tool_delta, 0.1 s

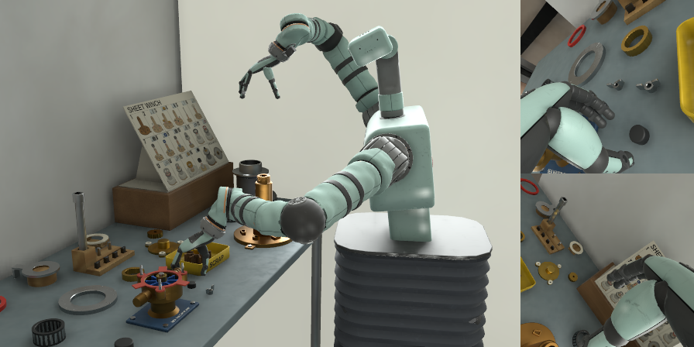R -4 225 1680, 0 100 0, -98 0 20, 81, tips 13 -10 103, 18 89 104, 3 90 105. L -177 623 1382, 0 100 0, 97 0 24, 41, tips 12 -13 104, 18 -66 105, 3 -67 105. Base. Camera 667, 0 26 97, 100 1 0

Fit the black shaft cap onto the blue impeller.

R500500500500500500500 L501500502500500500501t500500500i500501500m500500500 B500500500
